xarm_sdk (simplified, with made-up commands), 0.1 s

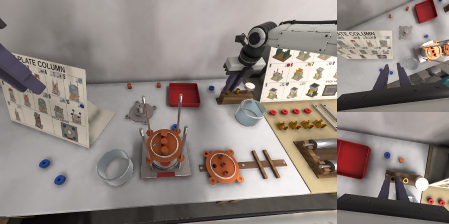R 616 -318 83, 17 0 -99, 0 -100 0, 18. L 404 279 320, 13 -4 -99, -25 -97 0, 29. Base. Head -4 51. Camera 146 -5 522, 63 -4 -78, -7 -100 0
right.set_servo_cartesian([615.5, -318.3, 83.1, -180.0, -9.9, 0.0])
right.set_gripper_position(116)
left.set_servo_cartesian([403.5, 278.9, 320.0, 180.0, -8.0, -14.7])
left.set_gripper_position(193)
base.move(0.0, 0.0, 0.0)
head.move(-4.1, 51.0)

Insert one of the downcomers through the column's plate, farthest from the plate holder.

right.set_servo_cartesian([615.9, -318.2, 112.6, -180.0, -10.0, -0.1])
right.set_gripper_position(70)
left.set_servo_cartesian([403.5, 279.1, 320.0, 180.0, -8.0, -14.7])
